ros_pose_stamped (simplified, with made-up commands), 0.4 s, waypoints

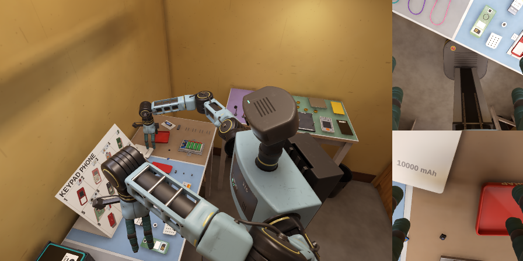R 417 -576 69, -2 -4 -100, -19 -98 4, 102, tips 18 -59 131, 19 59 131, -19 59 131, -19 -59 131. L 440 85 394, 0 0 -100, 0 -100 0, 112, tips 19 66 131, 19 -66 131, -19 -66 131, -19 66 131. Base. Camera 356 395 965, -15 -73 -66, -98 20 0
right_pose: {position: {x: 0.4174, y: -0.5758, z: 0.0688}, orientation: {x: 0.995, y: -0.097, z: -0.007, w: 0.021}}
right_gripper: {position: 0.1018}
right_thumb: {thumb_x: 0.0183, thumb_y: -0.0590, thumb_z: 0.1314}
right_index: {index_x: 0.0186, index_y: 0.0590, index_z: 0.1311}
right_middle: {middle_x: -0.0186, middle_y: 0.0589, middle_z: 0.1312}
right_ring: {ring_x: -0.0186, ring_y: -0.0589, ring_z: 0.1311}
left_pose: {position: {x: 0.4398, y: 0.0846, z: 0.3937}, orientation: {x: 1.000, y: 0.001, z: 0.002, w: 0.000}}
left_gripper: {position: 0.1117}
left_thumb: {thumb_x: 0.0186, thumb_y: 0.0661, thumb_z: 0.1310}
left_index: {index_x: 0.0186, index_y: -0.0661, index_z: 0.1310}
left_middle: {middle_x: -0.0186, middle_y: -0.0661, middle_z: 0.1310}
left_ring: {ring_x: -0.0186, ring_y: 0.0661, ring_z: 0.1310}
base: {forward: 0.0000, left: 0.0000, turn_left: 0.000}

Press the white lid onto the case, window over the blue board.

right_pose: {position: {x: 0.4719, y: -0.5683, z: 0.0565}, orientation: {x: 0.966, y: -0.260, z: -0.003, w: 0.002}}
right_gripper: {position: 0.1020}
right_thumb: {thumb_x: 0.0184, thumb_y: -0.0592, thumb_z: 0.1313}
right_index: {index_x: 0.0186, index_y: 0.0593, index_z: 0.1310}
right_middle: {middle_x: -0.0186, middle_y: 0.0593, middle_z: 0.1311}
right_ring: {ring_x: -0.0186, ring_y: -0.0593, ring_z: 0.1310}
left_pose: {position: {x: 0.4400, y: 0.0845, z: 0.3937}, orientation: {x: 1.000, y: 0.001, z: 0.000, w: 0.000}}
base: {forward: -0.0007, left: 0.0003, turn_left: 0.000}
